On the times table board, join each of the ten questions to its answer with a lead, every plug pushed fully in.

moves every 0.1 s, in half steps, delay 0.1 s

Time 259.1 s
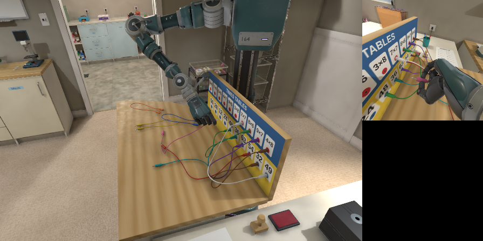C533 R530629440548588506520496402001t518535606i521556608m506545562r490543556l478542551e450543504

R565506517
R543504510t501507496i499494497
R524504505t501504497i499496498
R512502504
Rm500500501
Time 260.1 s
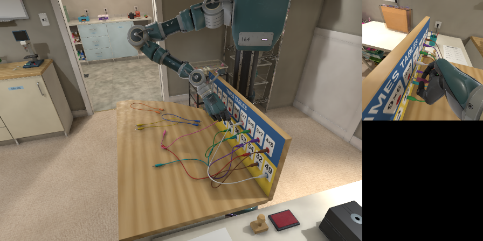C533 R545630445548587509520500402001t519534606i519556608m506545563r490543557l478542551e452552499

R502500501
hold
hold
hold
R509502502497502510500
R515500504495504519500
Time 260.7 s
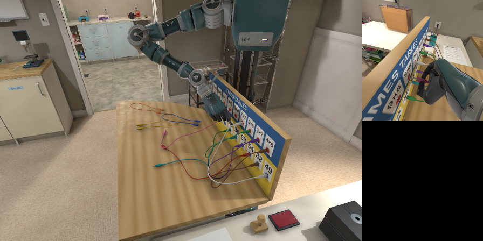C533 R545630445548587509520500402001t519534606i519556608m506545563r490543557l478542551e452552499

R518498503496504515500
R513498502t500505498
R512500504499500502500
R510500503
R510500503
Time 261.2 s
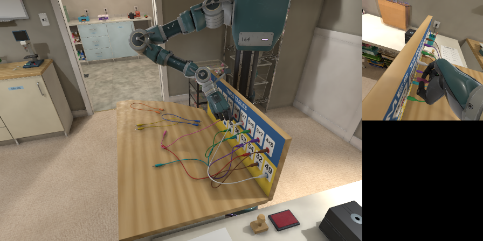C533 R547630445540591506517499402001t519534606i519556608m506545563r490543557l478542551e453556497

R510500503
R509500504
hold
Rt501506497i501495497r499500499
R506498502t501507497i501494497
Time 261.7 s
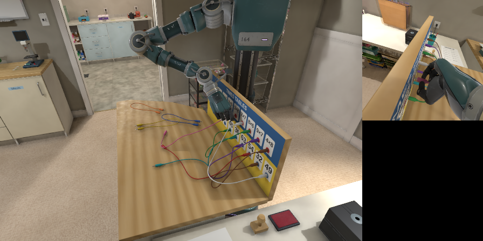C533 R548630445540591506517499402001t518534606i519556608m506545563r490543557l478542551e454557497

Rt501508496i501493496m500500499
Rt501509496i501492496
Rt501510495
R509500504500502500500t502515492i503487492m500500501
R518500506500508500500t503521487i504481487
